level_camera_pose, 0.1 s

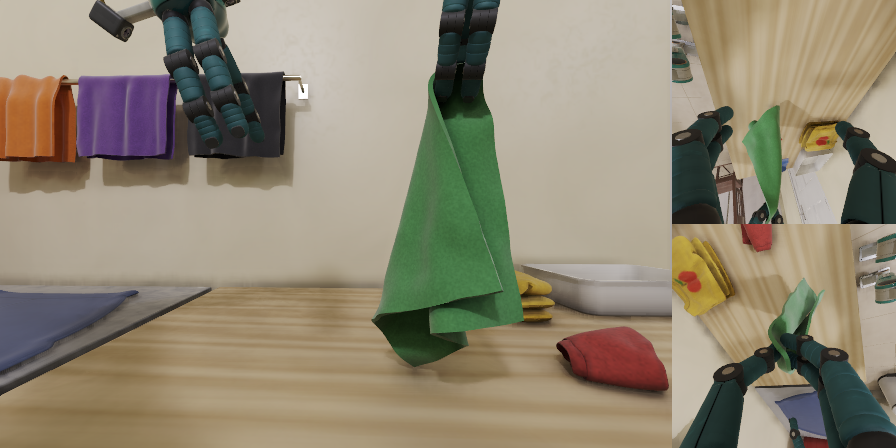R 115 -133 273, -6 96 29, -36 25 -90, 0, tips 0 -8 146, 12 4 147, -12 4 147. L -94 -96 288, 32 91 28, -7 -27 96, 115, tips 0 67 146, 12 -63 147, -12 -67 147. Base. Head 6 0. Camera 956, 0 0 100, 100 0 0
R529467318494596529464525410000t500500500i500500500m500500500 L476476322532591528493473596115t500500500i500500500m500500500 B500500500 E500500

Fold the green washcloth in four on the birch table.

R528464320497596529454525415000t500518491i500486493m500486493 L474477323540587529488473596108t500495500i500503500m500506500
